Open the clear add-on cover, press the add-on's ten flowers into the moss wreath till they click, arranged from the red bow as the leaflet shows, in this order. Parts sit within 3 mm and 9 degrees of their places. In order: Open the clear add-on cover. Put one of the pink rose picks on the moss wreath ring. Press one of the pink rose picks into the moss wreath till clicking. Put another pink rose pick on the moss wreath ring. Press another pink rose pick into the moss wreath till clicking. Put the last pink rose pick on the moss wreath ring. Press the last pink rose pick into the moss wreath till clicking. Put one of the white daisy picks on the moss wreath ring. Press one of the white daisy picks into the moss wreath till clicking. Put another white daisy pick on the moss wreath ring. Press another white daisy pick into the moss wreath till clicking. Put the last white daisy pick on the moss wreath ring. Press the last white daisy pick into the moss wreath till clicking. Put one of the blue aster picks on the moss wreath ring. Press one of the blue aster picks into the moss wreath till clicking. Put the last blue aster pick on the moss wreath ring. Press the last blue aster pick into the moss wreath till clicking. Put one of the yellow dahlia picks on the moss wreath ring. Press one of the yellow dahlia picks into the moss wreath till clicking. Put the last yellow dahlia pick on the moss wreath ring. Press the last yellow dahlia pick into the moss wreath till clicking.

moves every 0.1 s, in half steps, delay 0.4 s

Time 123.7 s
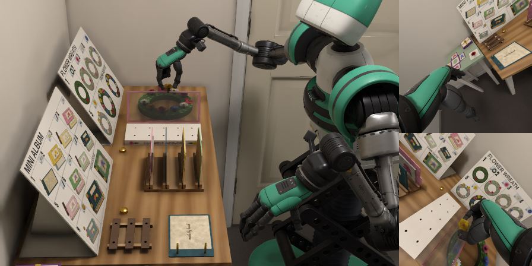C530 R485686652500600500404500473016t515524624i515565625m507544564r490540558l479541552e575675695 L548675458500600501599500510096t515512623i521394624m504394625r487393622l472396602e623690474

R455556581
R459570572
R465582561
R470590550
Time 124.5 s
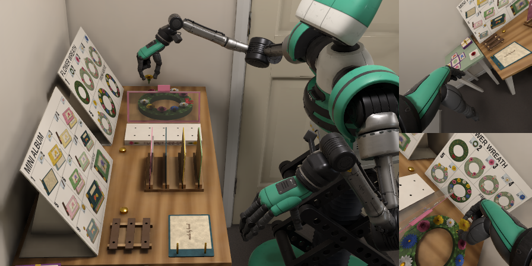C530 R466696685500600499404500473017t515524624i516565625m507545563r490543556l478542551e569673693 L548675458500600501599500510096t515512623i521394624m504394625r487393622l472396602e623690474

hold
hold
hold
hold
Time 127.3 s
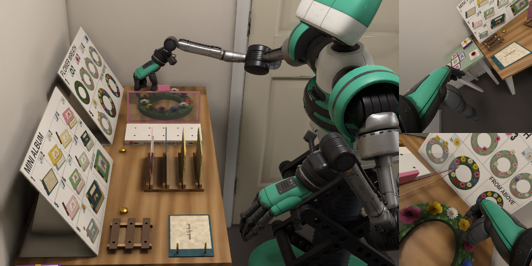C530 R463717691500600500404500473017t515524624i516566626m507545563r490543556l478542551e568678689 L548675458500600501599500510096t515512623i521394624m504394625r487393622l472396602e623690474

R493472497t500494500i500508499m500499504r500500503l500499503
R484480496t500496500m500500506r500499504
R473490491t500499500m500500506r500497505l501498506
R467496490m500500506r500498505
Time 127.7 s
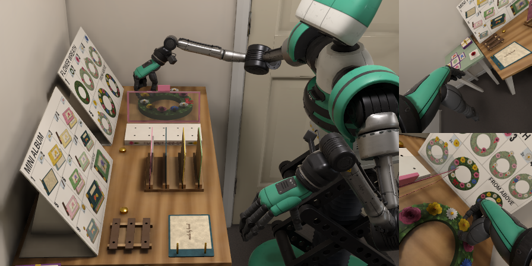C530 R463716691500600500404500473020t515522624i516568626m507545563r490543556l478542551e567677689 L548675458500600501599500510096t515512623i521394624m504394625r487393622l472396602e623690474

R473504491m500499505r500500504l500500503
R484512496r500501503l500500502
R494520498m500499502r500500502l500500502
R498520499r500500502
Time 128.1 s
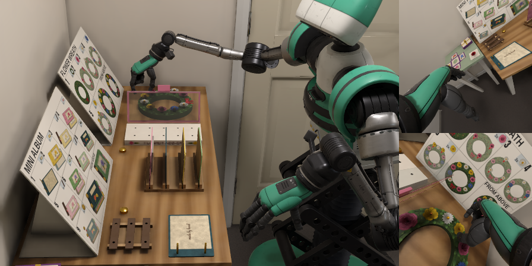C530 R460712690500600500404500473028t515517624i515575625m507545568r490541560l478540554e564675687 L548675458500600501599500510096t515512623i521394624m504394625r487393622l472396602e623690474

R500524500
R499526502r500499501
R499526502r500499501
R499526502t500502501
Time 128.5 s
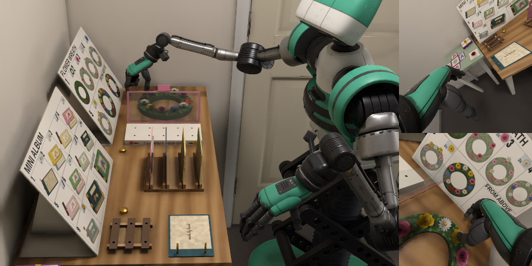C530 R456713689500600500404500473028t515517624i515576625m507544573r490541564l478540558e560675684 L548675458500600501599500510096t515512623i521394624m504394625r487393622l472396602e623690474

hold
R499526502500500500500t500503501
hold
Rt500504500
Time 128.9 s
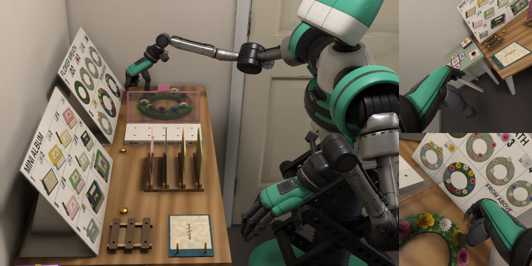C530 R456713689500600500404500473028t515517624i515576625m507543574r490540566l479540559e560675684 L548675458499600501599500510096t515512623i521394624m504394625r487393622l472396602e623690474

R503508499t500496500i499507500
R506474492500500500500t500489500i499512500
R511436479t501484500i500512500
R520408463t500489500
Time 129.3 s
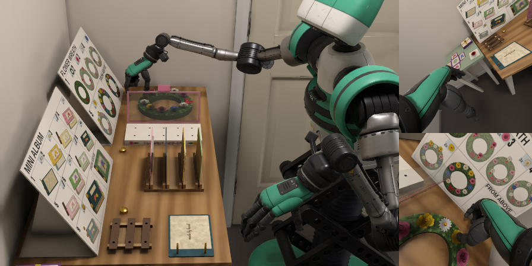C530 R456713689500600500404500474028t515517625i515576625m507543574r490540566l479540559e559674684 L548675458499600501599500510096t515512623i521394624m504394625r487393622l472396602e623690474

R530404450t500496500
R531404446
R529406447
R525408450
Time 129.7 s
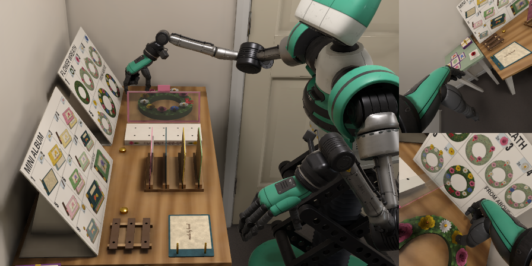C530 R456708687501600501404501474042t515508625i515586625m507543574r490540566l479540559e560674685 L547675458500600501599500510096t515512623i521394624m504394625r487393622l472396602e623690474

R522420457
R521440465
R516466478
R507486490
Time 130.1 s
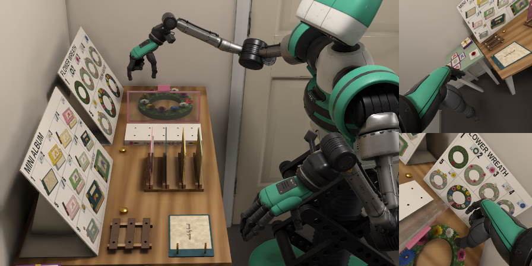C530 R462689676500600501404500474048t515504625i515589625m507543574r490540566l479540559e562672688 L548675458500600501599500510096t515512623i521394624m504394625r487393622l472396602e623690474

hold
R500500500
hold
hold
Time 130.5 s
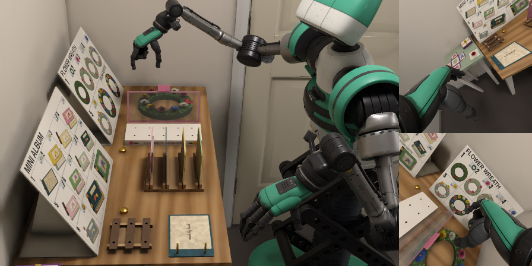C530 R466677669500600501404500474047t515504625i515589625m507543574r490540566l479540559e561669689 L548675458500600501599500510096t515512623i521394624m504394625r487393622l472396602e623690474

hold
hold
hold
hold
